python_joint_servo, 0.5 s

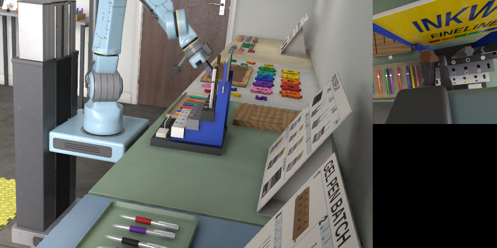R joints 58 1 27 120 38 35 -79, 484 -176 195, 68 3 -73, 5 -100 1, 8. Torso joints 330. Base. Camera 667 -1573 494, -17 93 -31, 97 21 9
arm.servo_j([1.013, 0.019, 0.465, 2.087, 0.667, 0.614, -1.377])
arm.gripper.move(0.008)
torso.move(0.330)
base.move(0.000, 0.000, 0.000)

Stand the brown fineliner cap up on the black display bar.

arm.servo_j([1.010, 0.033, 0.466, 2.113, 0.717, 0.578, -1.418])
arm.gripper.move(0.000)
